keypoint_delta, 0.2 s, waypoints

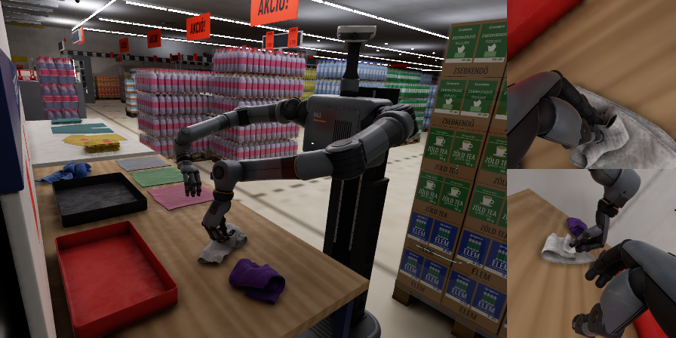R -215 435 1085, 13 94 -32, 36 -34 -87, 50, tips 17 13 123, 27 80 125, 6 80 125, -16 80 121. L -85 496 878, 34 89 32, 65 -46 61, 0, tips 16 -37 125, 24 -54 126, 6 -53 127, -13 -48 121. Base. Camera 537, 1 29 96, 100 -4 0

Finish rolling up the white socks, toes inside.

R500500500498501504502498496t500500500i500500500r500500500 L502488499489507494490505492t502479493i499511496m500508496r499500500
